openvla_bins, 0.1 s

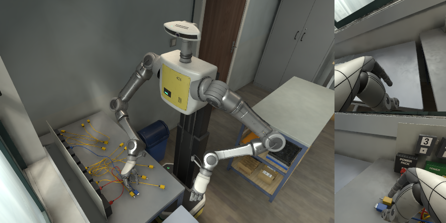R -197 437 1215, 33 91 26, -69 42 -60, 17, tips 15 27 135, 16 74 135, 7 47 79, -11 43 71. L 135 452 1114, -21 74 64, 30 -57 76, 18, tips 15 -27 135, 16 -75 136, 7 -47 80, -11 -43 72. Base. Camera 1146, 4 -79 -61

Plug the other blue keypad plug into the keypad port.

132 131 128 128 128 128 42 128 128 128 128 128 128 128 128 128 128 128 128 128 128 128 128 128 128 44 128 128 128 128 128 128 128 128 128 128 128 128 128 128 128
